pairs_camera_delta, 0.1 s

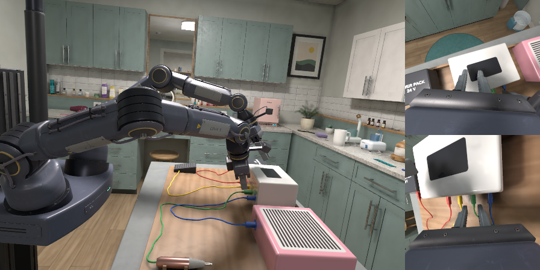R 142 165 874, 20 81 55, -1 57 -82, 24. L 235 79 943, 45 89 -2, -34 15 -93, 24. Base. Camera 1249, 8 -98 -19

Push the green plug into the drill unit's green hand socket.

R: position x=-38 y=-44 z=-7 rotation rx=-2.6 ry=-1.5 rz=+1.4 | L: position x=-45 y=-37 z=+28 rotation rx=+1.5 ry=-0.7 rz=+4.2 | base forward=+0 left=+0 turn_left=+0.0
